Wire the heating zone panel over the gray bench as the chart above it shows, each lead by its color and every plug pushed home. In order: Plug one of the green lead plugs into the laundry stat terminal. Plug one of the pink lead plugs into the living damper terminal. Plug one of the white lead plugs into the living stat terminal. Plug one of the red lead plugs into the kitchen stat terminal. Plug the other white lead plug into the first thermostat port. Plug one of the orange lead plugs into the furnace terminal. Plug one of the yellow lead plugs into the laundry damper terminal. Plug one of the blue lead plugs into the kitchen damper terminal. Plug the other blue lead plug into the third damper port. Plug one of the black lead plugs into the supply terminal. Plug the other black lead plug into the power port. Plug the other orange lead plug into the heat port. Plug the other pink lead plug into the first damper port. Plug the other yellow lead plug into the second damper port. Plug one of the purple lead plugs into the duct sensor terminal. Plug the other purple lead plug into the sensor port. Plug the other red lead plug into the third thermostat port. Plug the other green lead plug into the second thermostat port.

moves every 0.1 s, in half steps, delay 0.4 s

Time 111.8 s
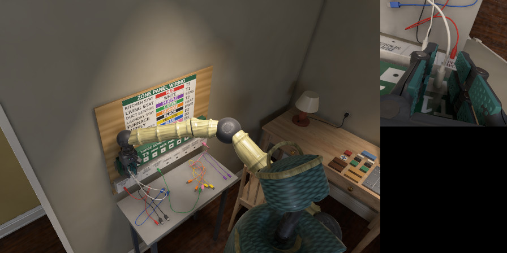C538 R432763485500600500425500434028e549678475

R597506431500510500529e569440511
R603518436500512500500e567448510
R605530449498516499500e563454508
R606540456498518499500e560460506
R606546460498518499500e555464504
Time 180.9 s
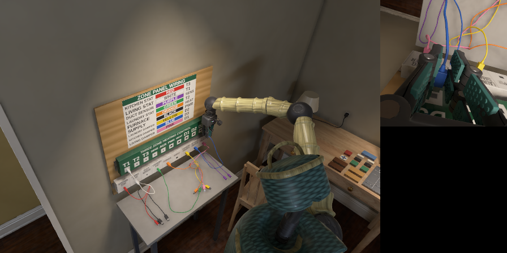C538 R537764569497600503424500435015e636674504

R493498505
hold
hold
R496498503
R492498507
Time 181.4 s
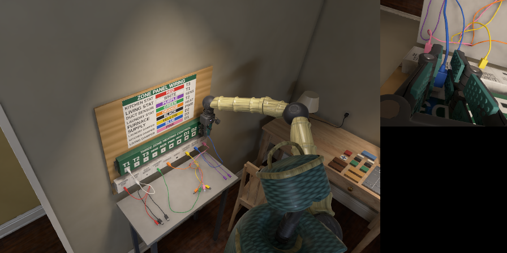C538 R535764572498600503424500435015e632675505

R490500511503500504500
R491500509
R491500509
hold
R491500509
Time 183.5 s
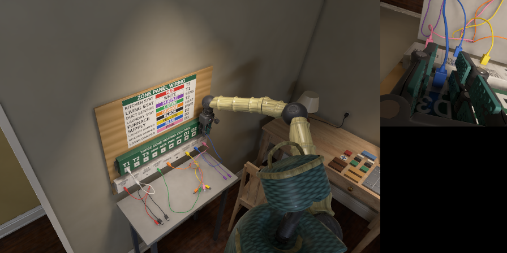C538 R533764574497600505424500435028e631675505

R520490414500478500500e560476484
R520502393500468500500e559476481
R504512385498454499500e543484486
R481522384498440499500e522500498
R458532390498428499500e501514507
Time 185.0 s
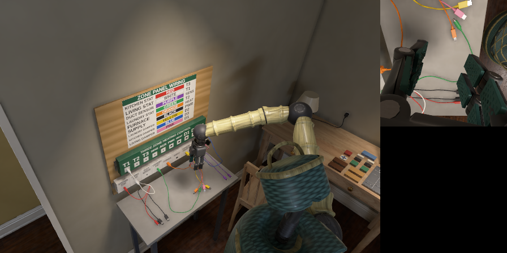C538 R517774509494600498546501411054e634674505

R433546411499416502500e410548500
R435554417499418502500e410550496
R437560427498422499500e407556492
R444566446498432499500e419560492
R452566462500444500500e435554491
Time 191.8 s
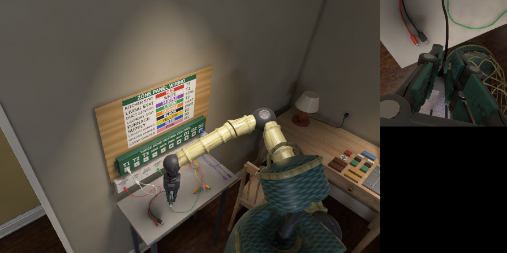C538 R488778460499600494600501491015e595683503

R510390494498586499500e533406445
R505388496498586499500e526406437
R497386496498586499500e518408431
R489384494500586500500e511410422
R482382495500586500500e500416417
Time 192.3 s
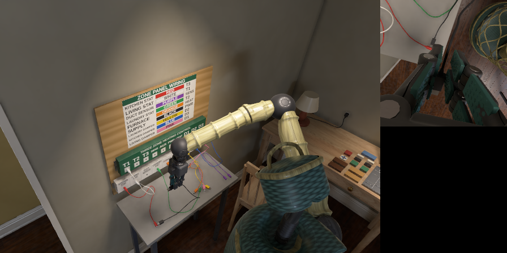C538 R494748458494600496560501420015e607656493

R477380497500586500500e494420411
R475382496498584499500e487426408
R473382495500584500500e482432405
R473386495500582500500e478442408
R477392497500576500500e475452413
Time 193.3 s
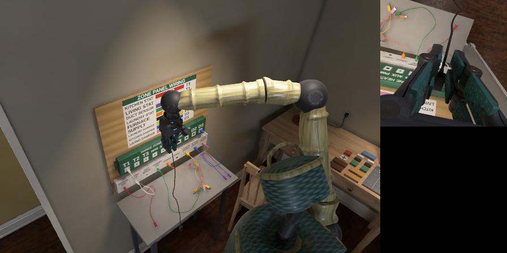C538 R485686456496600505420500441015e607614448

hold
hold
hold
hold
hold
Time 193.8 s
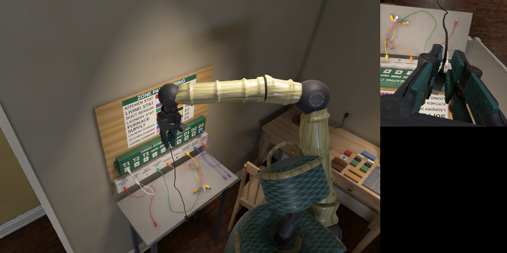C538 R484681456496600506413500451015e605611442

hold
hold
hold
hold
hold
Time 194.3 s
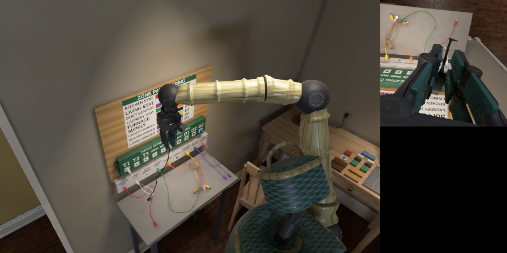C538 R484681456496600506413500451015e605611442

hold
hold
hold
hold
hold
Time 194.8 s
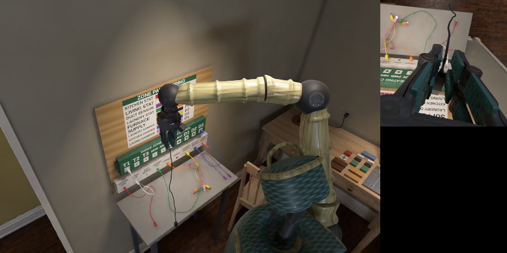C538 R484681456496600506413500451015e605611442

hold
hold
hold
hold
hold
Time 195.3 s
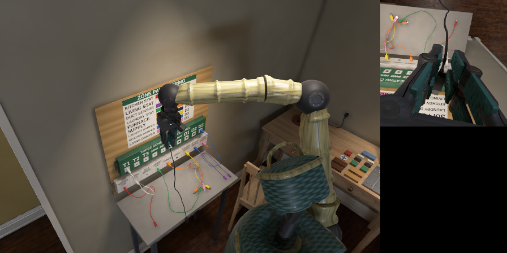C538 R484681456496600506413500451015e605611442

hold
hold
hold
hold
hold
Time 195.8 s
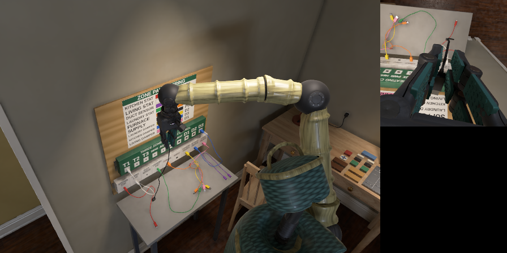C538 R484681456496600506413500451015e605611442

hold
hold
hold
hold
hold
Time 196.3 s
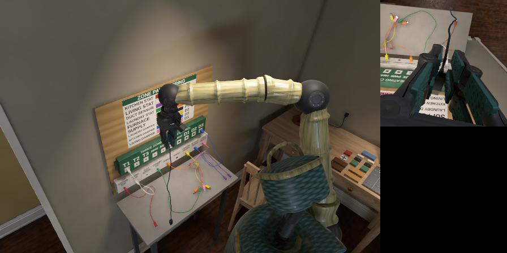C538 R484681456496600506413500451015e605611442

hold
hold
hold
hold
hold
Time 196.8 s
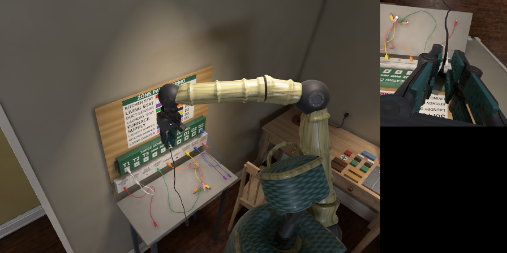C538 R484681456496600506413500451015e605611442

hold
hold
hold
hold
hold
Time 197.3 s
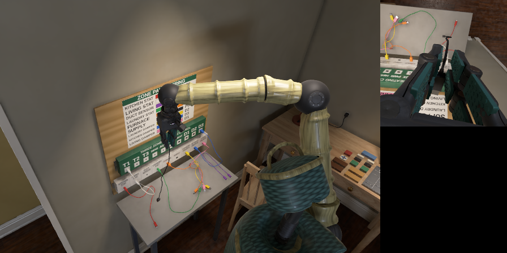C538 R484681456496600506413500451015e605611442

hold
hold
hold
hold
hold
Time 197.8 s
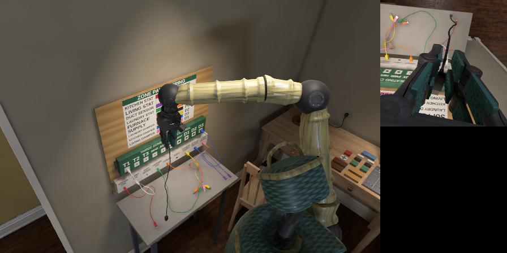C538 R484681456496600506413500451015e605611442

hold
hold
hold
hold
hold
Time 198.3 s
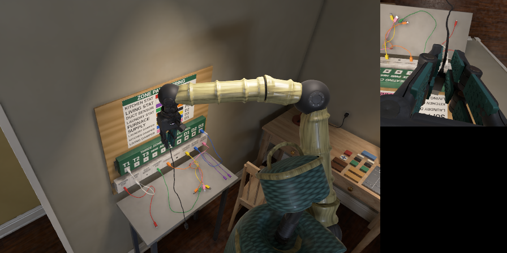C538 R484681456496600506413500451015e605611442

hold
hold
hold
hold
hold
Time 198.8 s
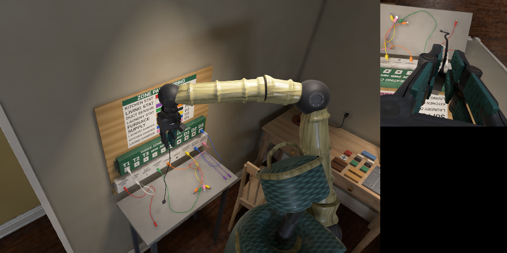C538 R484681456496600506413500451015e605611442

hold
hold
hold
hold
hold
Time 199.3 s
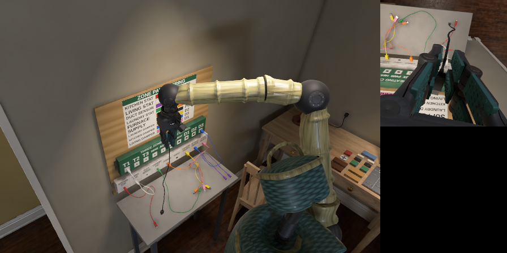C538 R484681456496600506413500451015e605611442

hold
hold
hold
hold
hold
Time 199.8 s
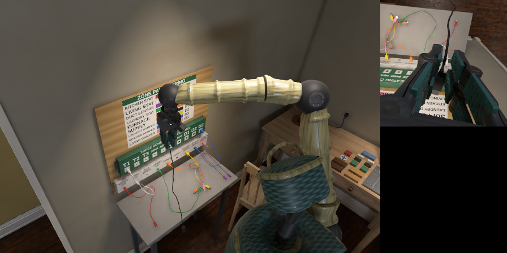C538 R484681456496600506413500451015e605611442

hold
hold
hold
hold
hold
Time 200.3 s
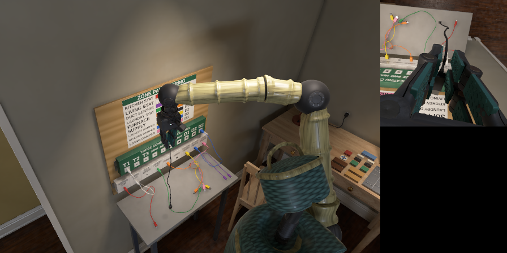C538 R484681456496600506413500451015e605611442

hold
hold
hold
hold
hold
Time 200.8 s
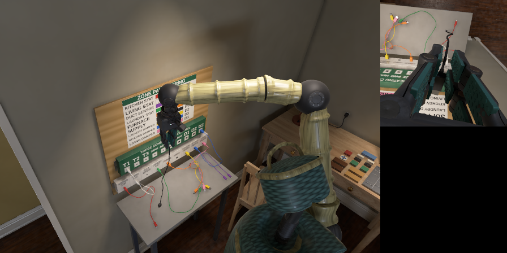C538 R484681456496600506413500451015e605611442

hold
hold
hold
hold
hold
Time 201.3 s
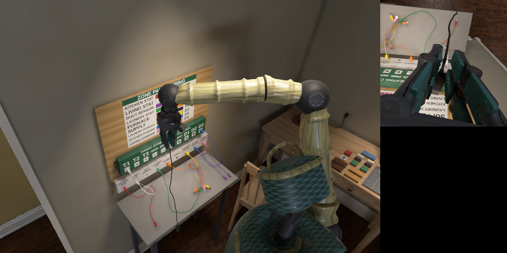C538 R484681456496600506413500451015e605611442

hold
hold
hold
hold
hold
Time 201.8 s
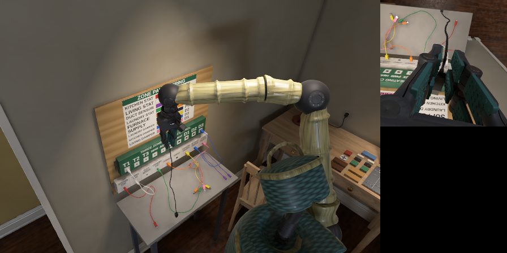C538 R484681456496600506413500451015e605611442

hold
hold
hold
hold
hold
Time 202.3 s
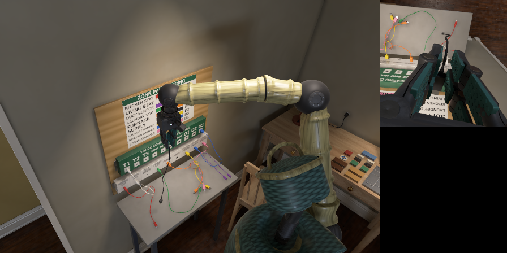C538 R484681456496600506413500451015e605611442

hold
hold
hold
hold
hold
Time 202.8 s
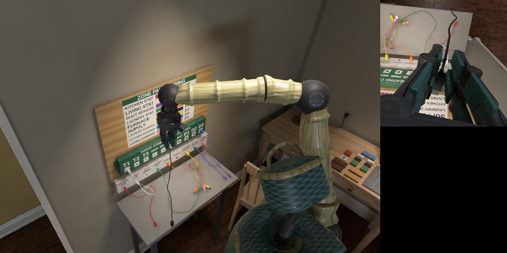C538 R484681456496600506413500451015e605611442

hold
hold
hold
hold
hold
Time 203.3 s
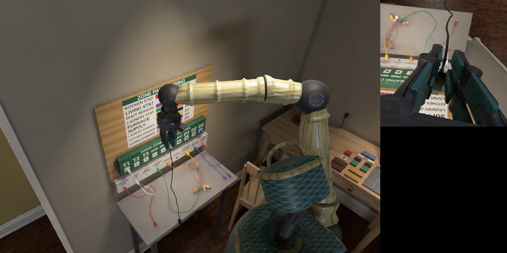C538 R484681456496600506413500451015e605611442

hold
hold
hold
hold
hold
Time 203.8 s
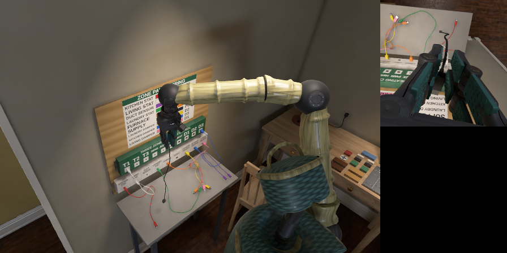C538 R484681456496600506413500451015e605611442

hold
hold
hold
hold
hold
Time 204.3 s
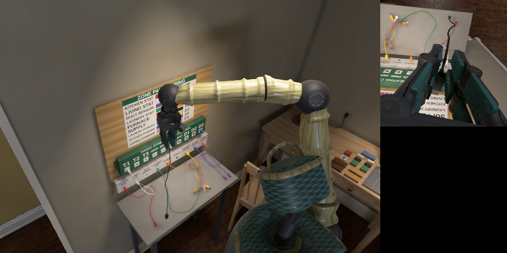C538 R484681456496600506413500451015e605611442

hold
hold
hold
hold
hold
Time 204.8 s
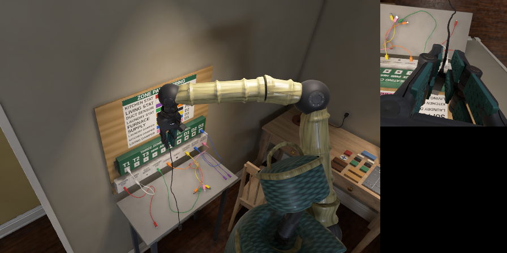C538 R484681456496600506413500451015e605611442

hold
hold
hold
hold
hold
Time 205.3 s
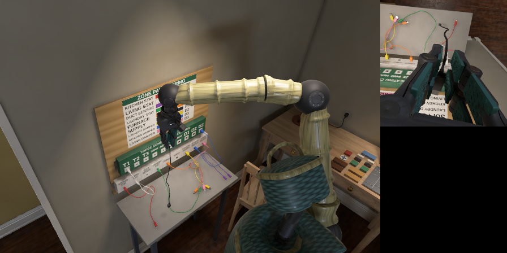C538 R484681456496600506413500451015e605611442

hold
hold
hold
hold
hold
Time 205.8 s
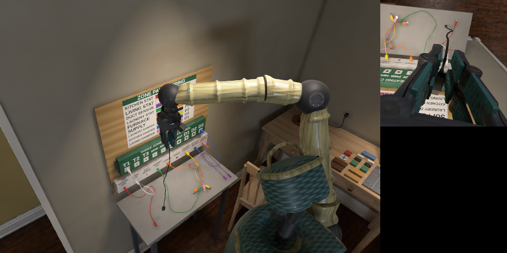C538 R484681456496600506413500451015e605611442

hold
hold
hold
hold
hold
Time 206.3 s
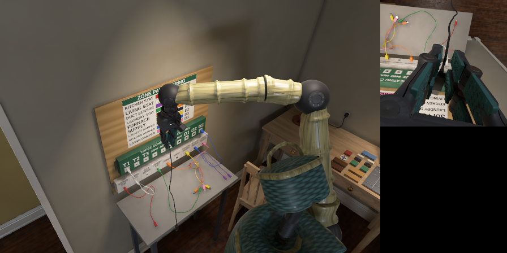C538 R484681456496600506413500451015e605611442

hold
hold
hold
hold
hold
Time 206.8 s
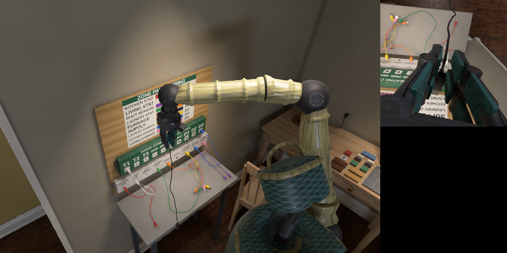C538 R484681456496600506413500451015e605611442

hold
hold
hold
hold
hold
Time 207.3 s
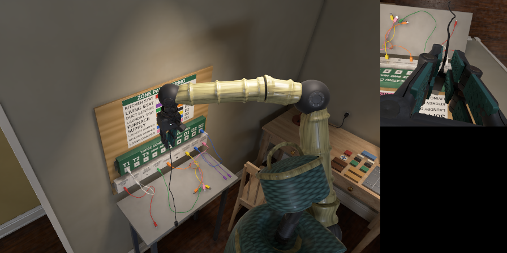C538 R484681456496600506413500451015e605611442

hold
hold
hold
hold
hold
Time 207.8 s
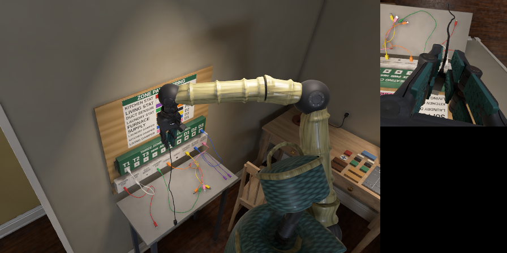C538 R484681456496600506413500451015e605611442

hold
hold
hold
hold
hold
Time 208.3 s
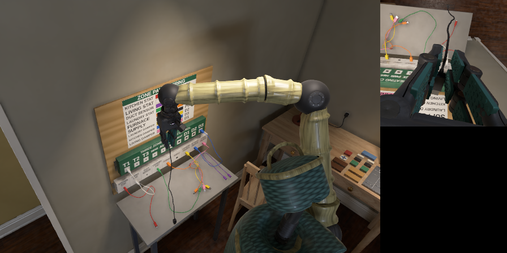C538 R484681456496600506413500451015e605611442

hold
hold
hold
hold
hold
